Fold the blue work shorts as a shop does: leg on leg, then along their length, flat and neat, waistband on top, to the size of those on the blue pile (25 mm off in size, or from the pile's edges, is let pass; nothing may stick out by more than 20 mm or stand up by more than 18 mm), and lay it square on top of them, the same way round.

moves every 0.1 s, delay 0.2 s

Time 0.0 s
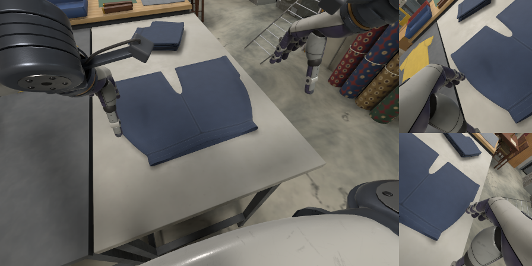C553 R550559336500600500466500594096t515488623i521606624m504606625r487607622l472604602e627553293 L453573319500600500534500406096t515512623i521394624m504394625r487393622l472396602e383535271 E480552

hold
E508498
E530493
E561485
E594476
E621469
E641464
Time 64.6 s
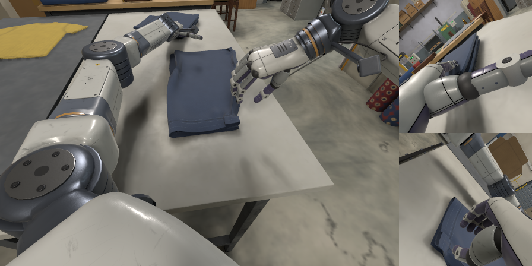C549 R529567335476596515404479482032t515523624i521570626m504571625r488571622l472573609e595546265 L475594475501590544498544410096t623497533i525365606m504358611r484365607l465382592e445557354 E541549

L500506495i500502502r500506506
Lr500507506
L500506498r501508506
Li499500500r501504503
Li499501501r501501500
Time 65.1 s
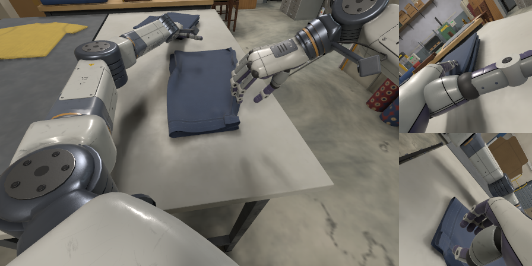C549 R529567335476596515404479482032t515523624i521570626m504571625r488571622l472573609e595546265 L475593473501590544498544410096t623497533i525365606m504358612r484365608l465382592e441557353 E541549

Lr501499499
L496506498r501498497
L491506497i501500500
L485506496i501498498r500501500
L480506495i500497497r499502502
R499500501 L477506494i498496496m494513509e482497495
L475506495i499498499m490513509e482496493
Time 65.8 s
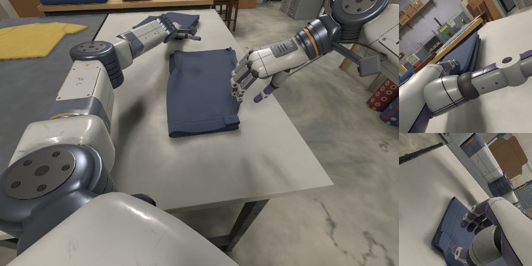C549 R529567335476596515404479482032t515523624i521570626m504571625r488571622l472573609e595546265 L473594472501590544497544410096t622497533i526365606m507357611r485364605l465382592e438557353 E541549

L474506495i499502502r499503503
L475506495i500505505r500504504
L475507495m490513508r501505504
L475507495r502505504
L474507495497498499500i501500500r503505503
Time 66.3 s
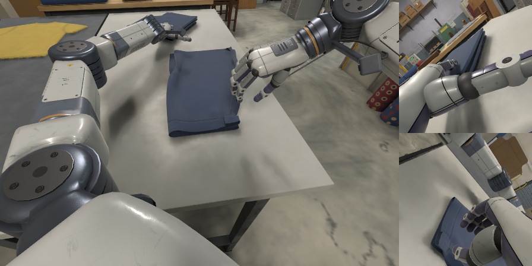C549 R529566335476596515404479482032t515523624i521570626m504571625r488571622l472573609e595545265 L463593469501589545496545411096t622497533i525364605m506358612r483365607l465382592e428556350 E541549

L474508495i501497497m491513508r503503502
L474508495i501496496m491513508r503502500
L474508495
L474508495i500499499r501501500
L474507494r499500501
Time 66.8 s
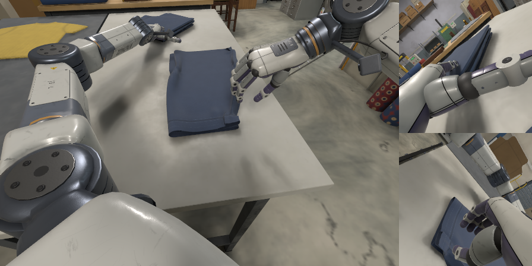C549 R529566335476596515404479482032t515523624i521570626m504571625r488571622l472573609e595545265 L453593466502589545495545411096t622497533i525365607m505359613r485367608l465382592e420555346 E541549

L474507494i499500500r498501502
L474507494m493513508r497503503
L475507494i500501500m494513508r497502503
L476508494i501498498m495513508r498502502
L475508494i501496496m496513508r499503502
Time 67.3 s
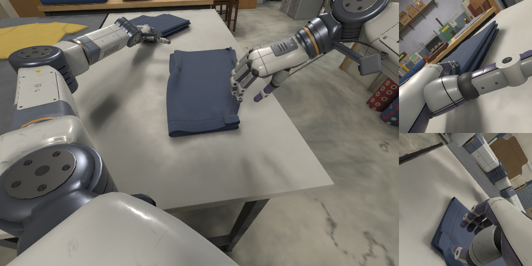C549 R529566335476596515404479482032t515523624i521570626m504571625r488571622l472573609e595545265 L441593463502589545496545411096t622497533i524366607m503359613r484366608l465382592e413555342 E541549

L474508494i502495496m497513508r500497497
L474507494i501496496m498513508r501496496
L475507494i500500499r502496495
L479507495i499504504m495513508r501500499
L484507496m493513508r500503503
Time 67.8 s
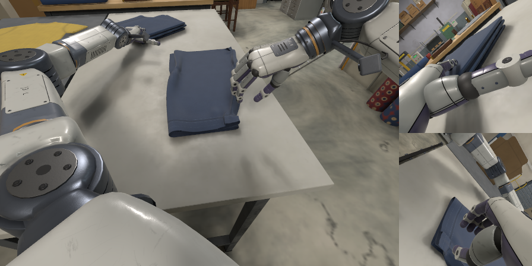C549 R529566335476596515404479482032t515523624i521570626m504571625r488571622l472573609e595545265 L431593460502589545496545411096t622497533i526363604m506358612r483363606l465382592e407555337 E541549

L489507498m490513508r500504504
Li499503502
Li499500500
Lm491513508r500503502
Li500502502m491513508r500504503
